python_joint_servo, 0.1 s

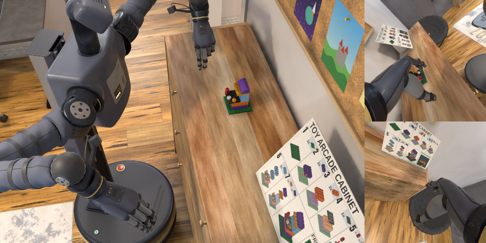R joints 60 119 -33 109 113 -75 2, 337 -509 277, 0 0 -100, 100 0 0, 96, tips 15 -12 123, 21 106 124, 4 106 125, -13 107 122, -28 104 102. L joints 122 77 -102 128 119 -66 -17, 373 213 174, -1 0 -100, -37 93 1, 85, tips 15 3 124, 23 -97 126, 6 -97 125, -10 -41 66, -21 -39 60. Torso joints 707. Base. Camera 606 -930 1187, -17 62 -77, 97 22 -4
right.servo_j([1.044, 2.079, -0.578, 1.911, 1.981, -1.310, 0.041])
right.gripper.move(0.096)
right.move_thumb(0.015, -0.012, 0.123)
right.move_index(0.021, 0.106, 0.124)
right.move_middle(0.004, 0.106, 0.125)
right.move_ring(-0.013, 0.107, 0.122)
right.move_little(-0.028, 0.104, 0.102)
left.servo_j([2.134, 1.350, -1.773, 2.242, 2.075, -1.152, -0.297])
left.gripper.move(0.085)
left.move_thumb(0.015, 0.003, 0.124)
left.move_index(0.023, -0.097, 0.126)
left.move_middle(0.006, -0.097, 0.125)
left.move_ring(-0.010, -0.041, 0.066)
left.move_little(-0.021, -0.039, 0.060)
torso.move(0.707)
base.move(0.000, 0.000, 0.000)

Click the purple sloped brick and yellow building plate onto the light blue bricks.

finish()
